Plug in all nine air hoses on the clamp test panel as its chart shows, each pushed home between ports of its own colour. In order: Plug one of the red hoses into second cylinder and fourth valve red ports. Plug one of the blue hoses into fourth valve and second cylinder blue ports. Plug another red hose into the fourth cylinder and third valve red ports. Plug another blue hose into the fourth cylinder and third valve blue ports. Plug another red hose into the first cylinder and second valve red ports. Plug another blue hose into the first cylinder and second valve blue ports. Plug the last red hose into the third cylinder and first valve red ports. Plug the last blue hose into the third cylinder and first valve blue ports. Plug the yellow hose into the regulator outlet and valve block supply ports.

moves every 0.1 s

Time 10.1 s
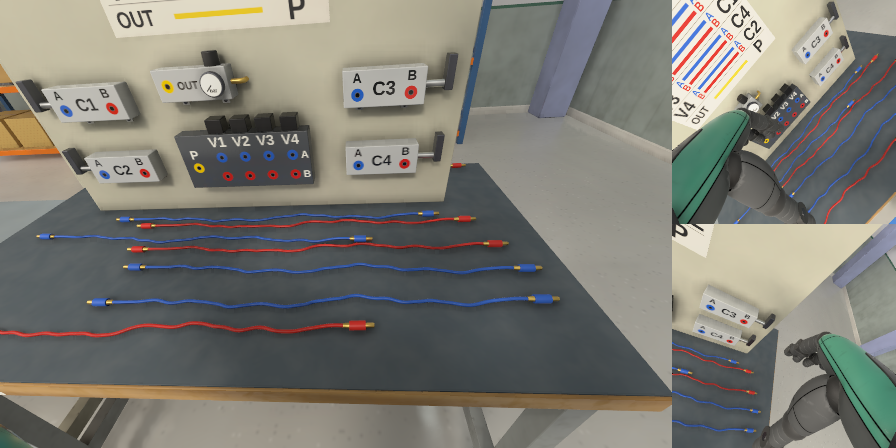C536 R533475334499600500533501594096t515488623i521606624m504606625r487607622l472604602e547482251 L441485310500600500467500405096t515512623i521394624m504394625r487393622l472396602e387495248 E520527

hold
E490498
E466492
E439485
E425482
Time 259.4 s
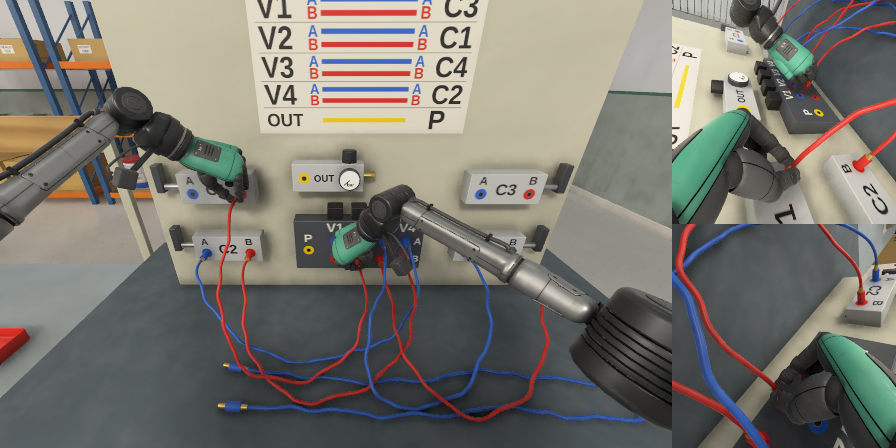C527 R511596383526579556405532499000t516538624i517554626m506545563r490542556l478542551e572558297 L449555384500583556400499501000t518464624i517448626m506456563r490458556l478458551e405545289 E500522

hold
hold
R503504511 L498507510
R501503504 L499505503
R500502499 L499503499e489500492
R499501496 L500501496
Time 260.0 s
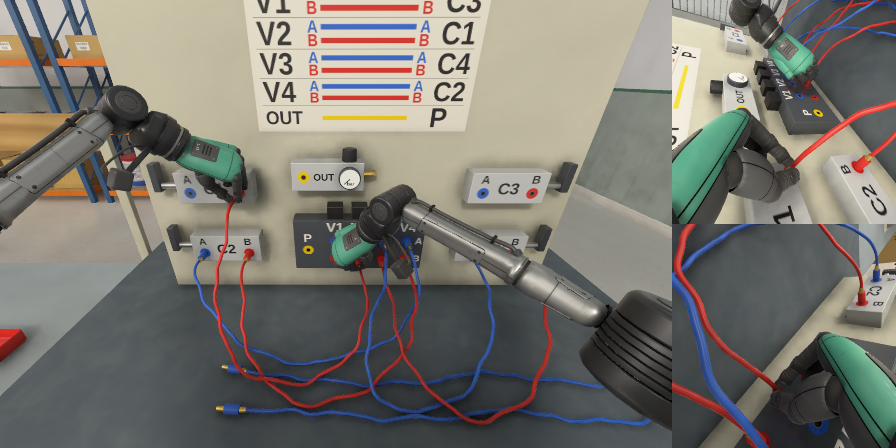C527 R511596380527578556405533499000t515538624i516554626m506545563r490542556l478542551e575558294 L449555381499583556400499500000t517464624i517448626m506456563r490458556l478458551e402546285 E500522

R499500496 L500500496
hold
hold
Ri508461477r500501499 L500499498500500500500 B500500500
hold
hold
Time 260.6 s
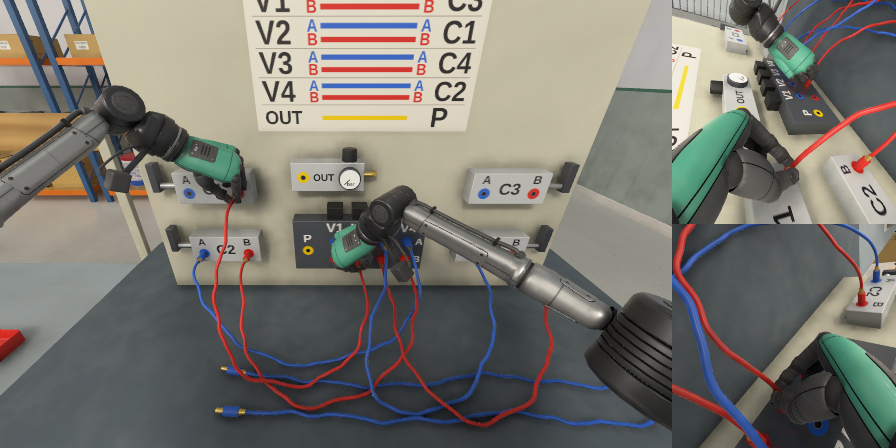C527 R511596378527578557406533500000t515538624i516554626m506545563r490543556l478542551e576559292 L449555379499583556400499500000t517464624i516448626m506456563r490458556l478458551e401546283 E500522

Rt505538480
Rt505537481 Lt503464482m500499500r500499500
Rt504530486i507468483m500500501r500499502l500500501 Lt502470487i506531483m500500502r500499501l501501501
Rt502511495i502489495m500499505r500497503l501498505 Lt500488495i502508496m500501506r500501504l501503503
Rt501495499i499510500m500497509r500498506l501497506 Lt499504500i499490500m500503509r500502508l501502507
Rt500491500i498513500m500498508l501498506 Lt499507500i498485500m500501508r500501505l500501504
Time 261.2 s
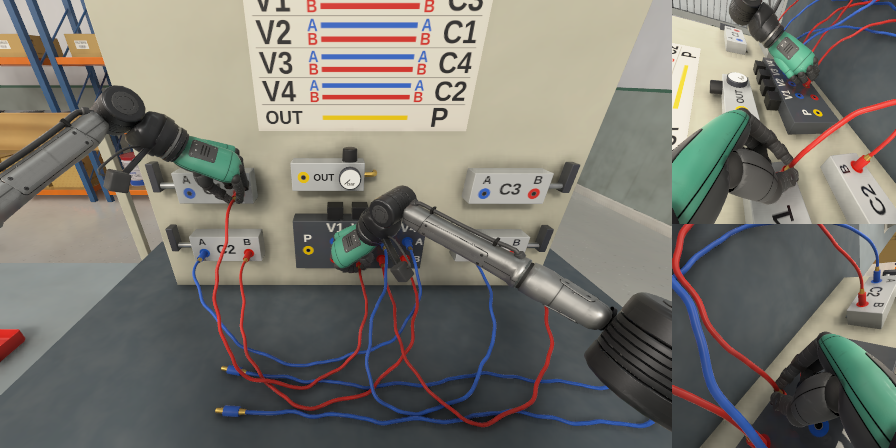C527 R511596378527578557406533499000t515536624i516558626m506543570r490540560l479539556e576559292 L449555379499583556400499500000t516465624i516443626m506457570r490459562l479460556e401546283 E500522

R500501498t500490501i499511499m500500506r500500503l500499504 Lt499509501i498488499m500500503r500500502l500501502
R502502498i500506499m500500502r500500502l500500503 Li499494499m500500502r500500502l500500502
R502503499t500498500i500500499m500501502r500500502 Lt500502500m500499502
Rt500501500i500499500r500500502 Li500501500l500500502
Rr500500502 Lt500499500r500500502
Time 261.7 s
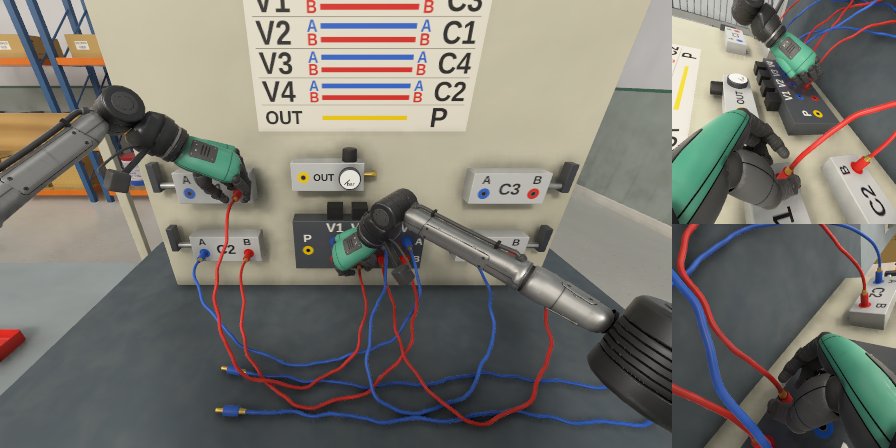C527 R511597378527578557406533499011t515528625i515565625m506544574r490540564l479539559e576559292 L449555379499583556400499500011t515472624i515434625m506456574r490459565l478461559e400546283 E500522

Rr500500502 Ll500500501
Rt500503500 Ll501500501
R500498500t500506499i500496500
R499496501
Rt500505500i500496500
R500498500i500496500
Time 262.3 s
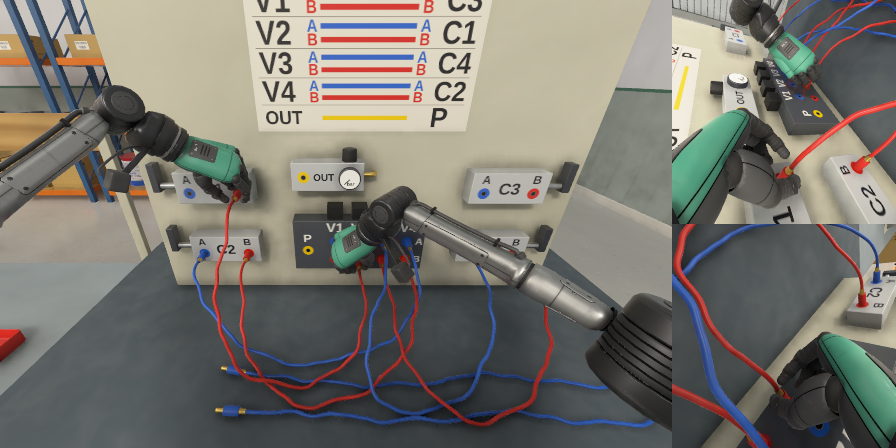C527 R511596378527578557406533499003t515534624i515561625m506544574r490540566l479539559e576559293 L449555379499583556400499500011t515471625i515435625m506456574r490459566l479461560e400546283 E500522

Rt500503500i500496500
Rt500504500i501496500
R500500500t500504500i501495500
R500500501t500504500i501495500
R500500504t501510496i502489496m500500499
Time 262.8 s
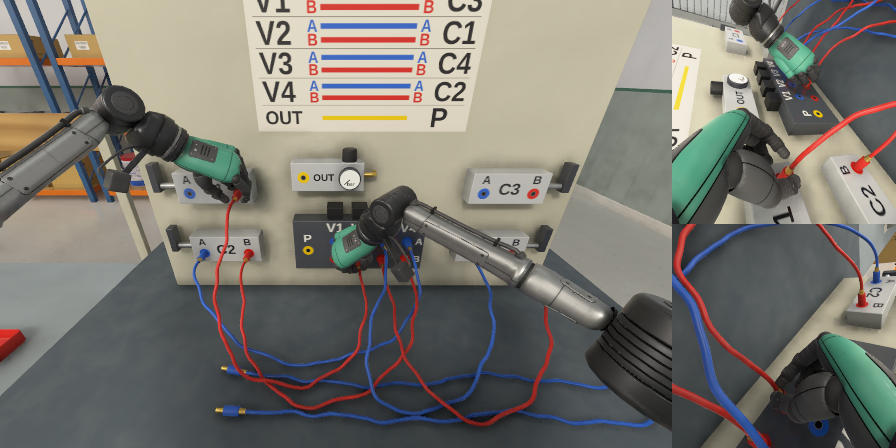C527 R511596378527578557406533499000t515538625i516557626m506544574r490540566l479539559e576559293 L449555379499583556400499500011t515471625i515435625m506456574r490459566l479461560e400546283 E500522

R502501508t502525489i504475489m500500497r500500497l500500498
R503501510t504538480i507464479l501500497
R504501511t504538480i507464479m500500497r500500497
R505501513i507464478m500500497r500500497l501501497
R505502516m500500497r500500497
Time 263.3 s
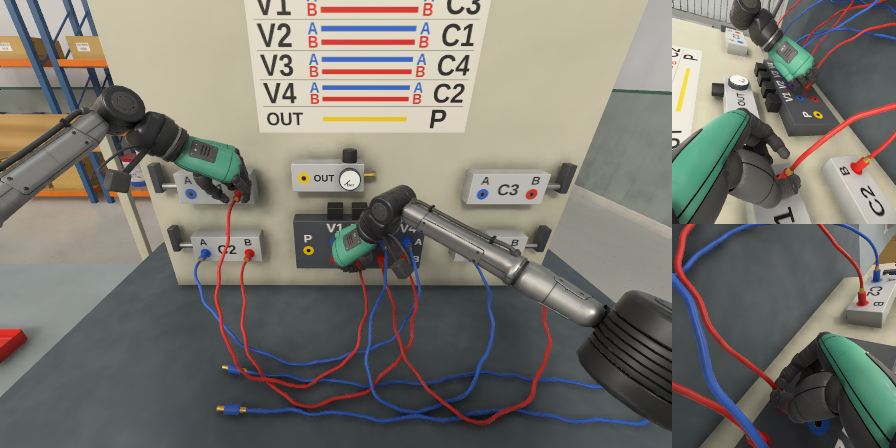C527 R511596380527579556406533499000t516539624i517555626m506544570r490540562l479539556e574559295 L449555380499582557400499500011t515471625i515435625m506456574r490459566l479461560e401546284 E500522

R505502516m500500497l500500498
Rm500500497r500500497l500500498
Rt504536481i507466480m500500497l500500498
Rt503531485i506470484m500500497l500501498
Rt502526489i504475488r499501499
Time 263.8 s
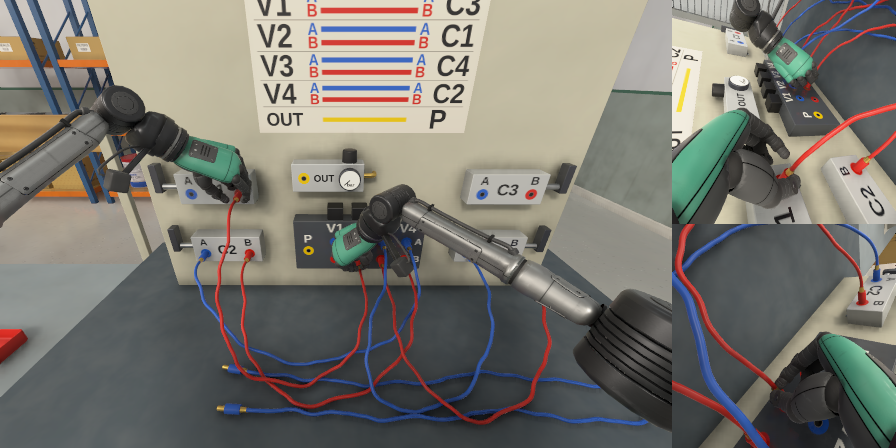C527 R511596381526579556406533499000t516538625i517555626m506544566r491540558l479540553e573558295 L449555380499582557400499500011t515471625i515435625m506456574r490459566l479461560e401546285 E500522

R505503515t501521492i503480492r499502500
R505504515t500516495i502486495m500500501l500500501
R504504514t497510497i501491497m500500502r500500502l500500502
R504504513t496509497i501492497m500500504r500499503l500499503
R505503513
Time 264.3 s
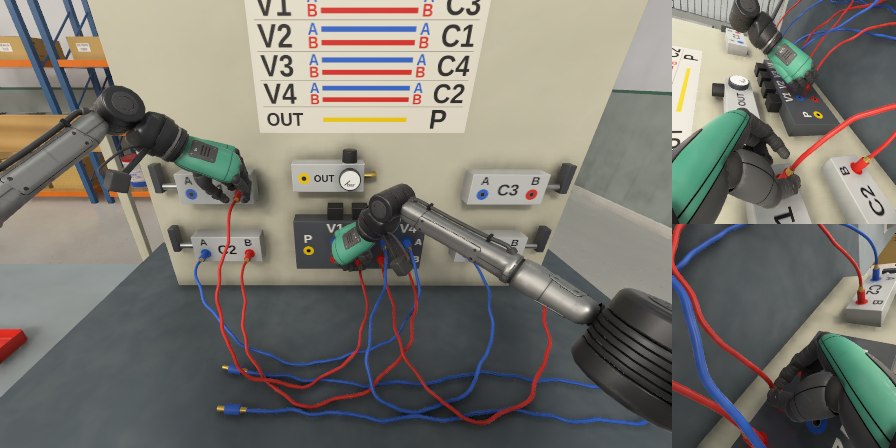C527 R511596382526579556406533499000t520538625i518555626m506544568r490541560l478540555e573558295 L449555380499582557400499500011t515471625i515435625m506456574r490459566l479461560e401546285 E500522

hold
R506503513m500500502r500500502l501500501
R507503512
hold
R505504513
hold
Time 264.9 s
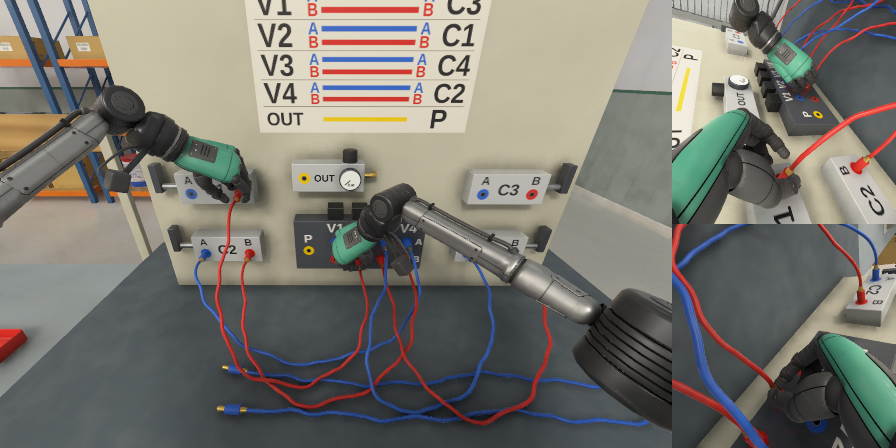C527 R511596381526579556405533498000t520539625i518556625m506544570r490541562l479540556e573558295 L449555380499582557400499500011t515471625i515435625m506456574r490459566l479461560e401546284 E500522

R505503512
hold
hold
R504503507
R502502501
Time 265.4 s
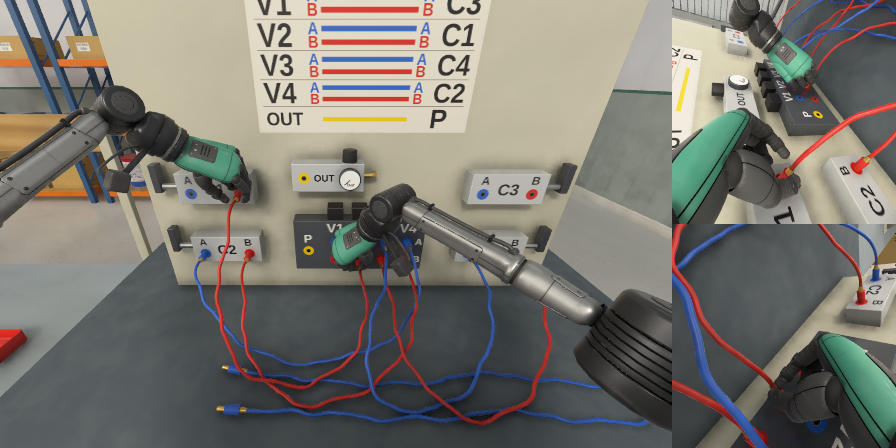C527 R511596381526578556406533499000t519539625i517556626m506544570r490541562l479540556e574558294 L449555379499582557400499500011t515471625i515435625m506456574r490459566l479461560e401546284 E500522

R501502498
R500501496
R499501496
Rl500500501
hold
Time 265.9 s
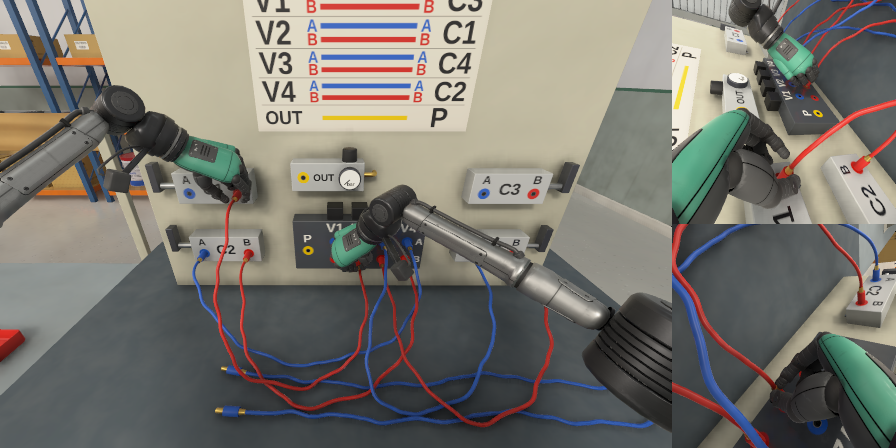C527 R511596379527578557406533500000t516539624i516556626m506544570r490541563l479540557e575559293 L449555379499583556400499500011t515471625i515435625m506456574r490459566l479461560e401546283 E500522

hold
R500501499
Rt499504498i500495498m500500501r500500501
Rt499496499i499503499m500500502r500500502l500500502
Rt499491500i499508500m500499503
R500502498t499491500i499509500m500500502r500500502
R501502497t500493500m500500502
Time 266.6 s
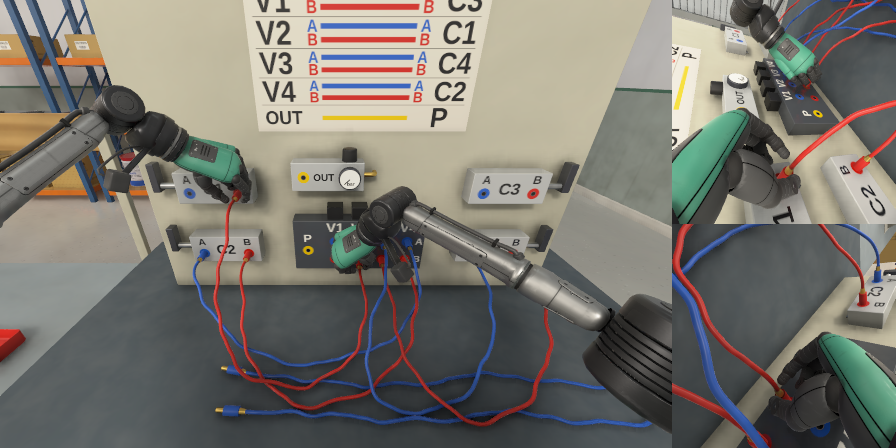C527 R511597378527578557406533499008t515530624i515563625m506544573r490541565l478540559e576559293 L449555379499583556400499500011t515471625i515435625m506456574r490459566l479461560e400546283 E500522

R501502497t500497500i500503500r500499501
hold
Rl501499501
R500499500
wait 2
R500497500t500505500i500496500
R500496501
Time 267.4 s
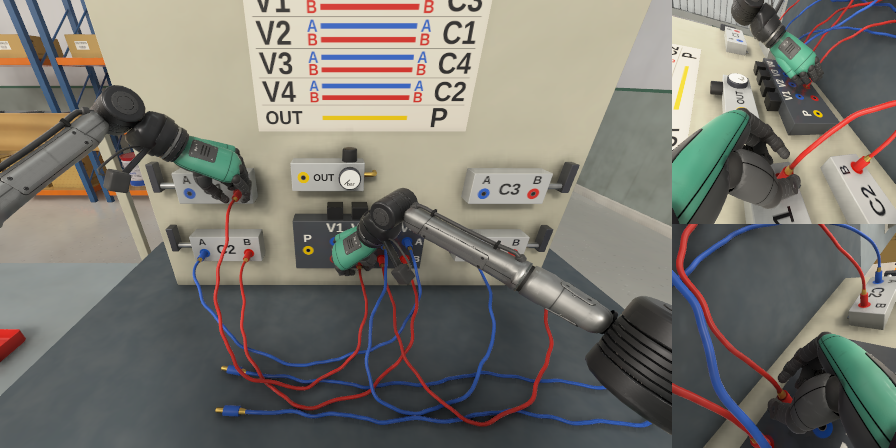C527 R511597378527578557406533499010t515529624i516564625m506544574r490540566l479539560e576559292 L449555379499583556400499500011t515471625i515435625m506456574r490459566l479461560e400546283 E500522

R500497501499500500500i500496500
Rt500504500i500495500
Rt500504500
Rt500504500i501495500
Rt500504500i501495500
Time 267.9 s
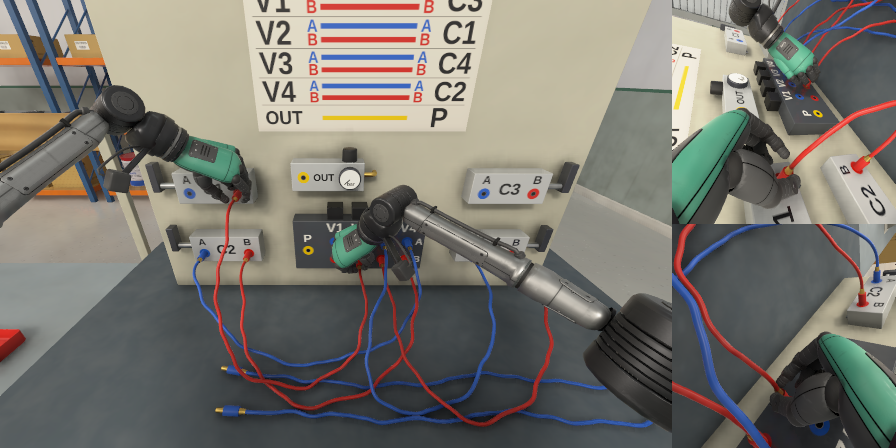C527 R511596378527579556406533499000t515536624i516558626m506544574r490540566l479539560e576559293 L449555379499583556400499500011t515471625i515435625m506456574r490459566l479461560e400546283 E500522

R499500501t500504500i500499500
R501500504t500501500i500498500
R502501508t501514495i502484494m500500499r500500499l500501499
R503501509t503527487i506471486m500500497r500500497l500500497
R503501509t504536480i508462477l501500497 L500500501
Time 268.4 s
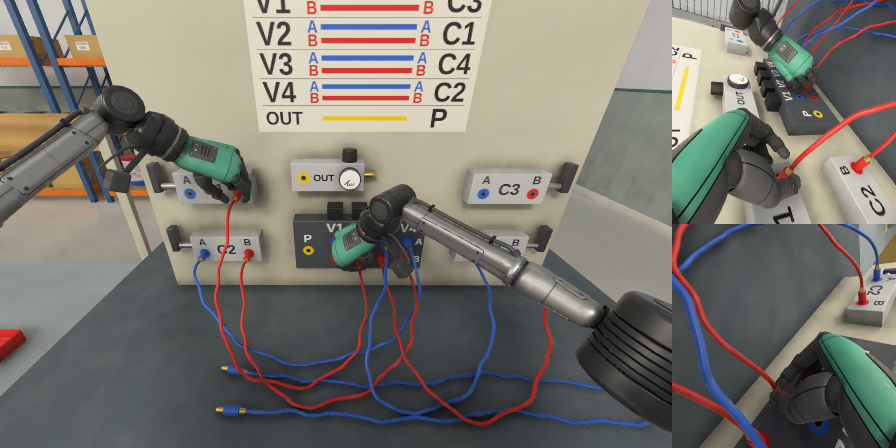C527 R511596380527579556406533499000t517539624i516556626m506544573r490540565l479539559e574559294 L449555379499583556400499500011t515471625i515435625m506456574r490459566l479461560e401546284 E500522

R505502512i508463478m500500497r500500497l501500497
R506502513t503535481m500500497r500500497l501501497
R506502513t501530485i506468483m500500497
Rt501525489i505473487m500500497r500500497l500500498
Rt499520492i503478490m500500497r500501498l500501498
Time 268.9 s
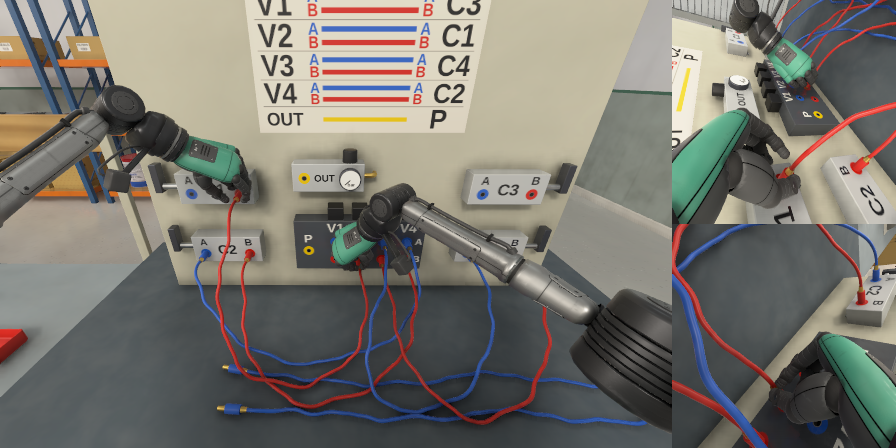C527 R511596381526579555405533498000t518539624i517555626m507544568r490540561l479540554e573559295 L449555380499582557400499500011t515471625i515435625m506456574r490459566l479461560e401546284 E500522

Rt498515494i502483493
R506503513t498510497i501489496r500502500l500501500
R506504514t497507498i500491497m500500502r500501501l500500502
R507504516m500500503r500500502
R506504516
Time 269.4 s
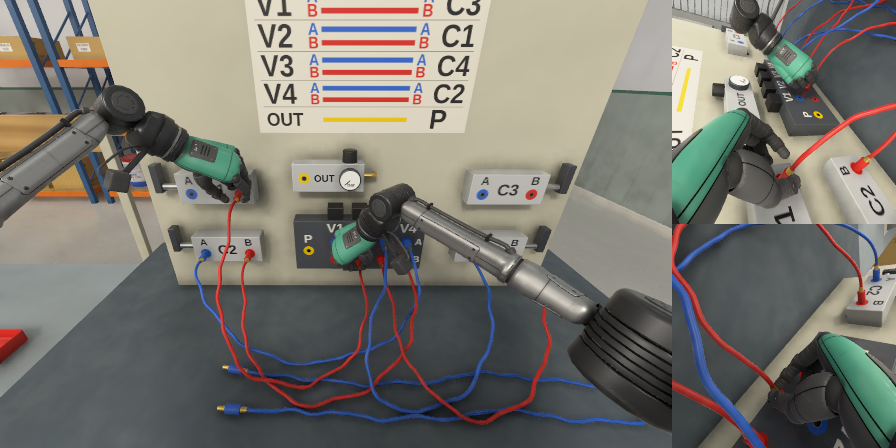C527 R511596382526579555405533498000t519537625i517555626m507544568r490541560l479541555e572559295 L449554380499582557400499500011t515471625i515435625m506456574r490459566l479461560e401546285 E500522

R506503516m500500502r500500502l500499502
hold
R508502515
R509503515
hold
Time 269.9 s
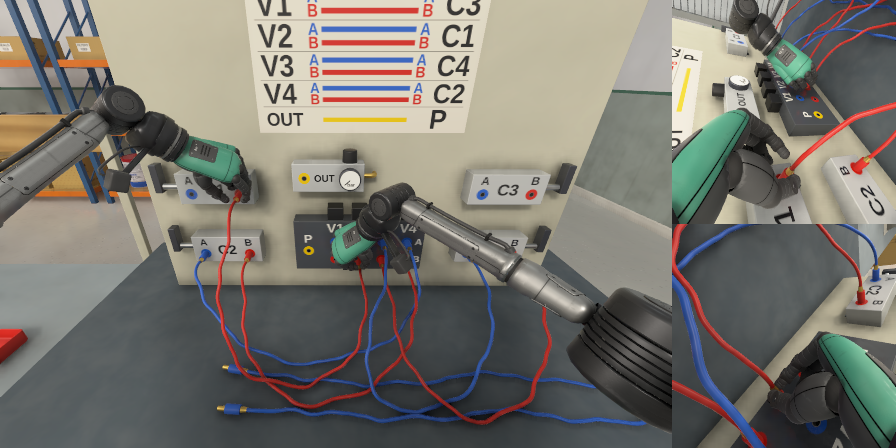C527 R511596382526579555405533498000t519537625i517555626m507544570r490541562l478540557e572558295 L449555380499582557400499500011t515471625i515435625m506456574r490459566l479461560e401546285 E500522

hold
R507504512m500500501
hold
hold
R505503507
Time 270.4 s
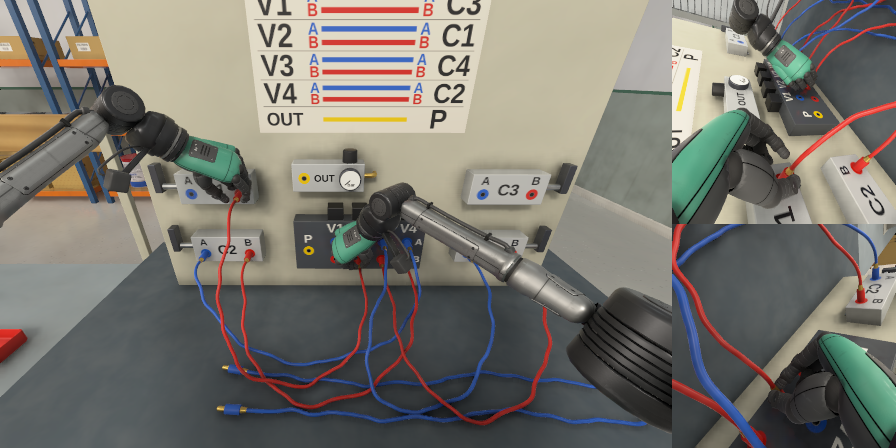C527 R511596382526579555405532498000t518537625i517555626m507544571r490541562l478540557e572558295 L449555380499582557400499500011t515471625i515435625m506456574r490459566l479461560e401546284 E500522

R504503501
R502502498
R501502496
R501501496
Rt500510497i502489497m500500499
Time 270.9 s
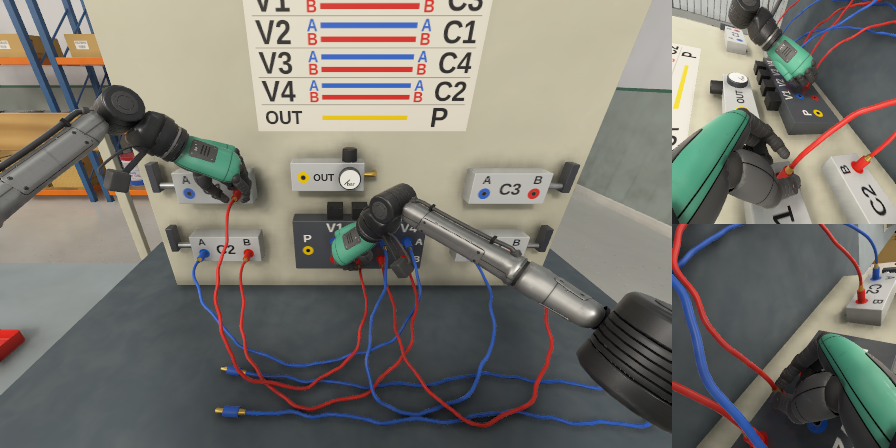C527 R511596380527578556405533499000t515538625i516556626m507544571r490541562l478540557e574559293 L449555379499583556400499500011t515471625i515435625m506456574r490459566l479461560e401546283 E500522

Rt500511497i502488496
Rt501512496i503486495l501500499
Rt501513496m500500499r500500499
R501501499t501507497i502491496m500500501r499500500l501500500 L500500499
Rt500498499i499501498m500500503r499500502l500500502
R499496496t499491500i498508499m500500504r500499503l500499504 L500496497
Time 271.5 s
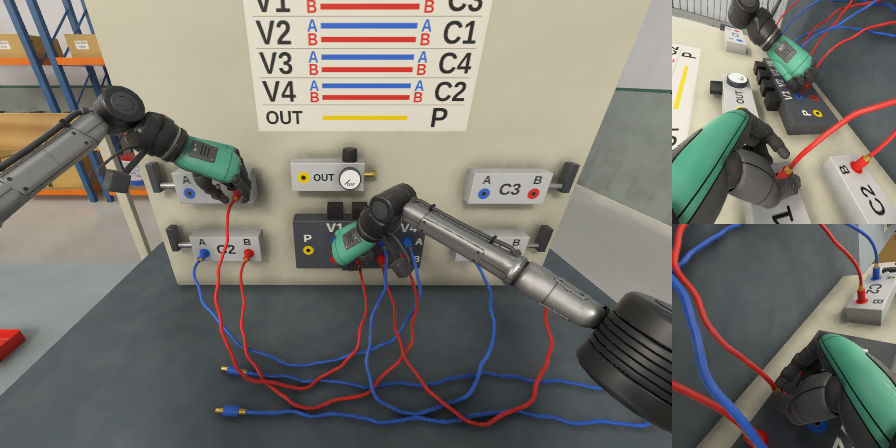C527 R511596380527578556405533499000t515538624i517556626m507544571r490541562l479540557e574559293 L449555379499583556400499500011t515471625i515435625m506456574r490459566l479461560e400546283 E500522

R498489493t500490500i499509499m500500503r500499503l500499502 L500491495
R498477490i499508500r500500502l500500502e506489501 L500488494500496499500
R501468488500501500500t500497500r500500501 L501488494500491500500
R511461484501506501500i499501501r500500501 L501488494501487500500
R524459482503512502500 L501488494501485500500
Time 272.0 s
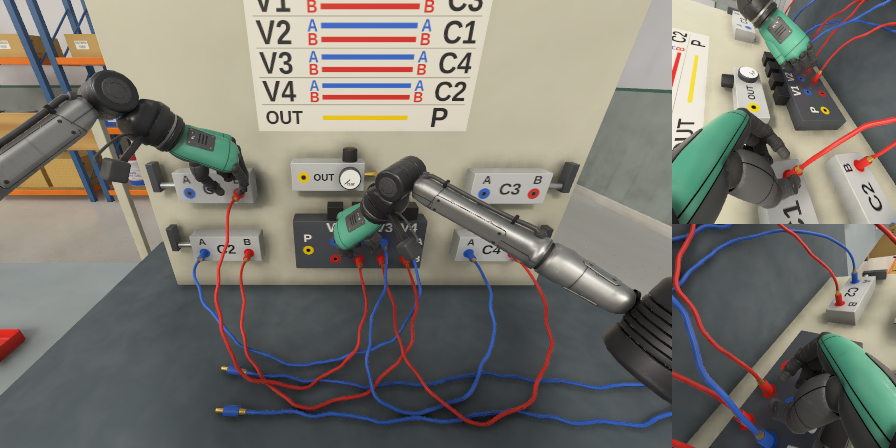C527 R513583374528578556405532503011t515529624i515565625m507544574r490540566l478539560e579554293 L449550377493582556401499489011t515471625i515435625m506456574r490459566l479461560e398544281 E500522

R535465482503515502500 L502488493501484500500
R543472484503516503500i500499500 L502488493501484501500
R549480486503516503500 L501489492501484500500
R552485488503516503500 L500491491500484500500
R553490489503516503500e534496475 L500493489500484500500
